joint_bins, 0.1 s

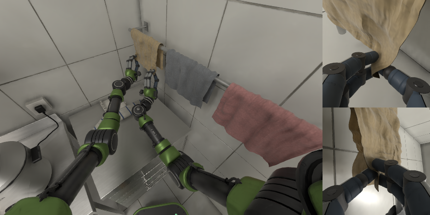R joints -29 28 76 -97 -65 57, 741 -51 584, 65 -19 73, -41 73 55, 0, tips 0 -6 146, 12 3 148, -12 4 147. L joints -6 49 45 81 -30 -58, 927 47 579, 77 -26 58, 34 -60 -72, 0, tips 0 5 147, 12 -5 147, -12 -4 148. Torso joints 578. Base. Head -8 48. Camera 115 -11 995, 66 -9 -75, -14 -99 0

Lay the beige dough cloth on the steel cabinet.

123 129 134 140 120 119 0 128 128 128 128 128 128 128 128 128 131 123 144 104 116 149 0 128 128 128 128 128 128 128 128 128 128 128 128 128 128 128
